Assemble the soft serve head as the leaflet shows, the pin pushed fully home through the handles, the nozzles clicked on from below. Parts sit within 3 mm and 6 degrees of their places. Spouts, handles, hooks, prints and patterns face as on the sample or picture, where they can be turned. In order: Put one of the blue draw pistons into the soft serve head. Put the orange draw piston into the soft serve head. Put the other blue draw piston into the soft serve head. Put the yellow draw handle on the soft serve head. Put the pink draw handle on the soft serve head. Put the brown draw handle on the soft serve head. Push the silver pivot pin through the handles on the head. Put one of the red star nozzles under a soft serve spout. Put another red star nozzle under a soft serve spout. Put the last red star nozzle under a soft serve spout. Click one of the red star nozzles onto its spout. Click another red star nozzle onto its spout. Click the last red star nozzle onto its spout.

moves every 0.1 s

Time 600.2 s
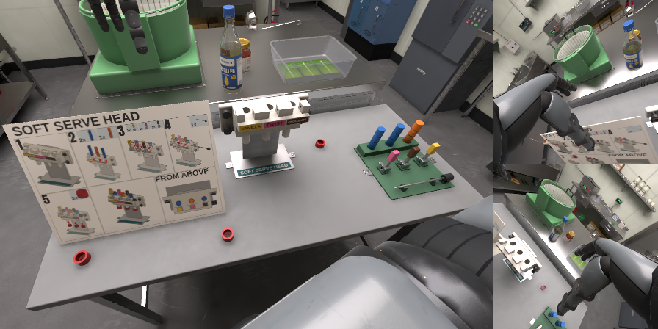C550 R566511368500600501450499587096t517487622i529606624m506607625r482607621e609529295 L451535357500600501551501414096t517513622i529394623m506393625r482393621e411513268 E469550

hold
B500500496
B500500487
B500500473
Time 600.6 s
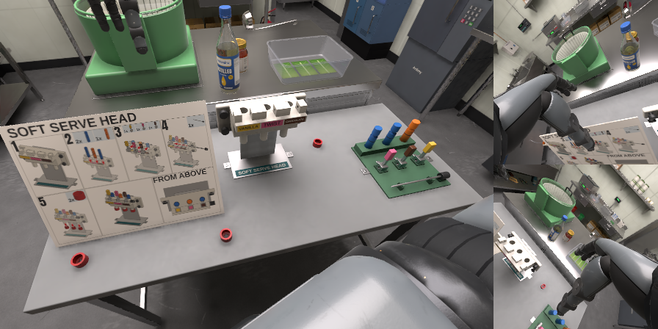C550 R566510368500600501450499586096t517487622i529606623m506607625r482607621e608529296 L451535357500600501551501414096t517513622i529394623m506393625r482393621e411513267 E469550

R502500499 L502500500 B500500459
B500500447
L503499500 B500500439
R502500499 B500500433
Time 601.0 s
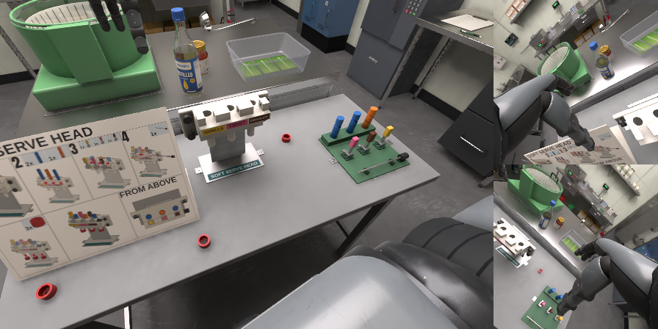C550 R566511368500600500450499587096t517487622i529606623m506607625r482607621e607529297 L452535357500600501550501414096t517513622i529394623m506393625r482393621e410513266 E469550

B500500428
L500500500 B500500425
B500500424
R501500500 B500500427
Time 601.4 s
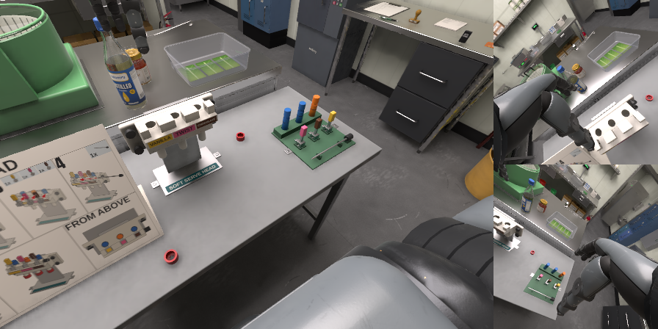C550 R566511368499600500450499586096t517487622i529606623m506607625r482607621e607529298 L452535358500600501551501414096t517513622i529394623m506393625r482393621e410513265 E469550

B500500431
B500500439
B500500448
L498500499 B500500460
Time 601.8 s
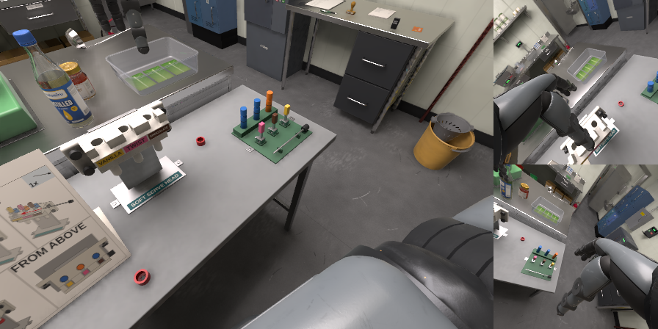C550 R566511368499600501450499586096t517487622i529606623m506607625r482607621e607529296 L452535358499600501551501414096t517513622i529394623m506393625r482393621e411513267 E469550

R498499500 L498500499 B500500472
B500500484
R497500500 L497500499
R497500500
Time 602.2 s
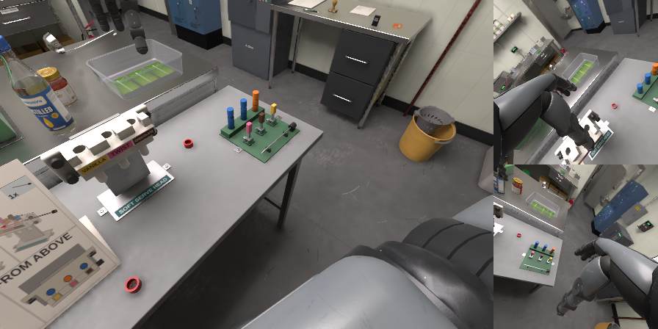C550 R566511368499600501450499586096t517487622i529606623m506607625r482607621e608529295 L451535357499600501551501414096t517513622i529394623m506393625r482393621e411513268 E469550

hold
hold
hold
hold
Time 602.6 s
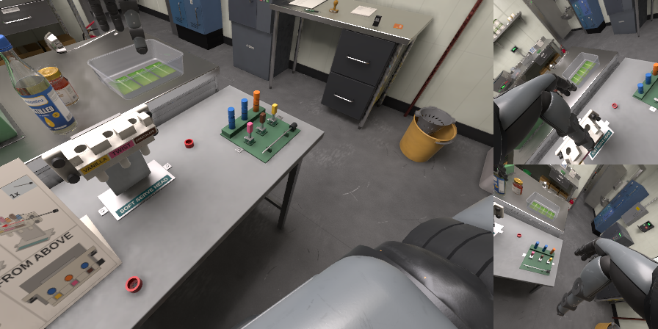C550 R566511368499600501450499587096t517487622i529606623m506607625r482607621e608529295 L451535357499600501551501414096t517513622i529394623m506393625r482393621e411513268 E469550

E507500
E529500
E560500
E588500
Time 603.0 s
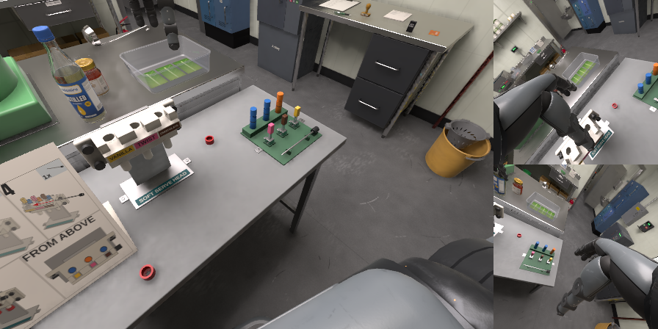C550 R585511357500600501463499593096t517487622i529606623m506607625r482607621e617529278 L471535363500600501537501407096t517513622i529394623m506393625r482393621e418513281 E478550

E599500
E590500
E561500
hold
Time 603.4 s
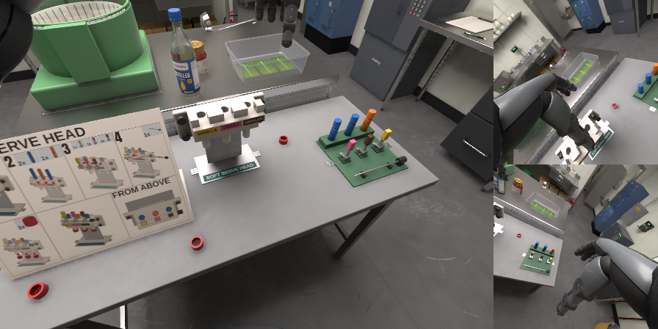C550 R623511319500600501498499600096t517487622i529606623m506607625r482607621e625529234 L518535365500600501502501400096t517513622i529394623m506393625r482393621e440513307 E499550

hold
hold
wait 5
Rr501485501
Rr504457493
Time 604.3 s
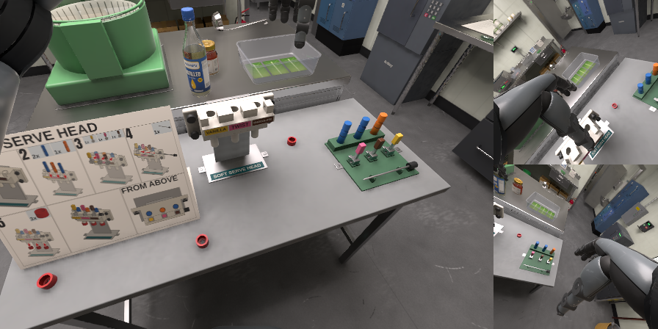C550 R625511316500600501501499600096t517487622i529606623m506607625r482604621e625529231 L521535365500600501500501400096t517513622i529394623m506393625r482393621e441513308 E500550

Rr505437466
Rr503449449
Rr501475456
hold
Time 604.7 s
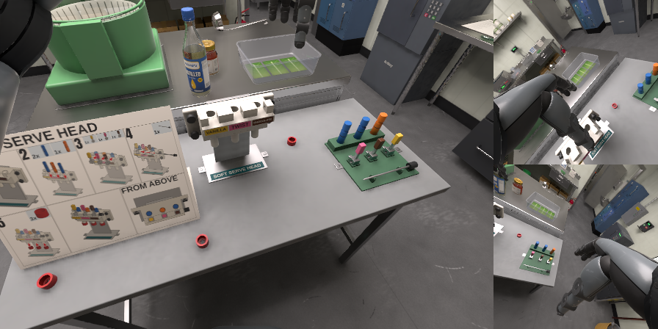C550 R625511316500600501501499600096t517487622i529606623m506607625r487540576e625529231 L521535365500600501500501400096t517513622i529394623m506393625r482393621e441513308 E500550

Rr500500492
Rr500501496
R500500500
R503502500500501500500
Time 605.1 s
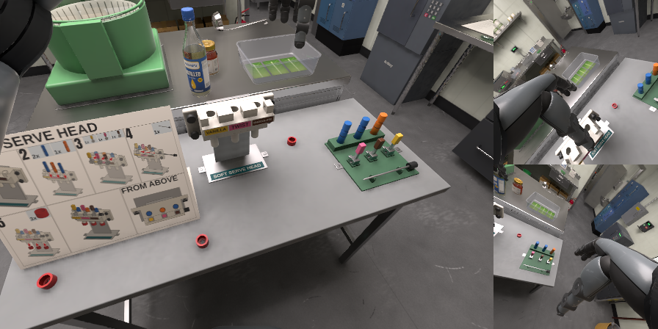C550 R625511316500600501501499600096t517487622i529606623m506607625r487541568e625529231 L521535365500600501500501400096t517513622i529394623m506393625r482393621e441513308 E500550

R507504501501502501500r500500499
R512507501501503501500
R516511501501504502500e503511500
R519514502501504502500e503513499
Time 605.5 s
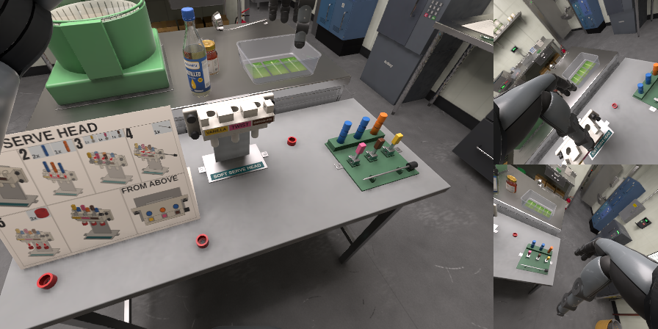C550 R630514316498600502505498600096t517487622i529606623m506607625r487541567e626531231 L521535365500600501500501400096t517513622i529394623m506393625r482393621e442513308 E500550

R521518504501505503500e503514498
R523523506501506503500e503517498
R524527507501505503500e504520502
R524532510501505504500e504523504
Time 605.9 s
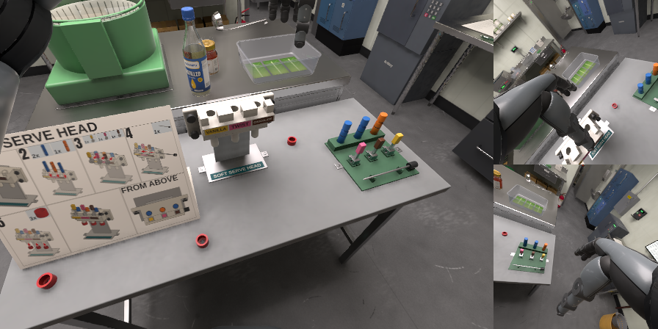C550 R640523319494600503513497599096t517487622i529606623m506607625r487541567e627539230 L521535365500600501500501400096t517513622i529394623m506393625r482393621e442513308 E500550

R522536514501505504500e503525504
R519541517500504504500e502528507
R513545522500502505500e502528511
R506547527500501505500e500529515 Le501500501
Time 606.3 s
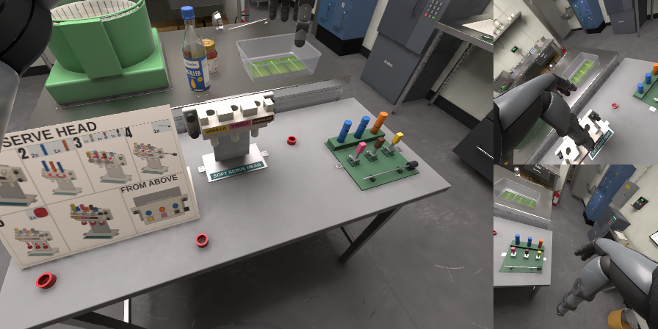C550 R648541326487599504519498598096t517487622i529606623m506607625r487541567e628549234 L521534365500600501500501400096t517513622i529394623m506393625r482393621e442513308 E500550

R499549532499500504500e499528519
R490550536499498503500e497529522
R481549540499496502500e495529527
R472546544499494501500e493526530
